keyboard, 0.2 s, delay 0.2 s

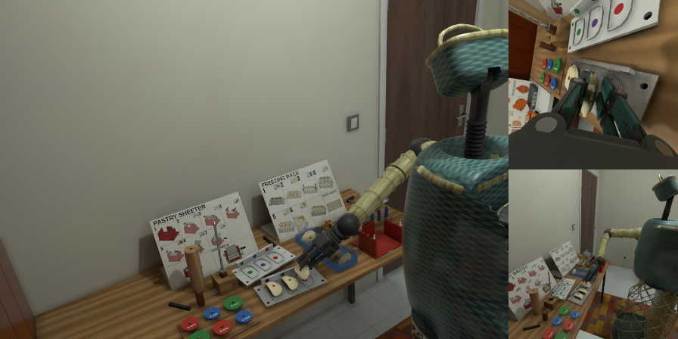R 93 962 1283, -78 63 -8, 59 76 26, 22. Base. Camera 1046, -4 39 92, 99 11 0

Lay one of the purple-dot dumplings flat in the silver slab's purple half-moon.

> a1 f5 x2
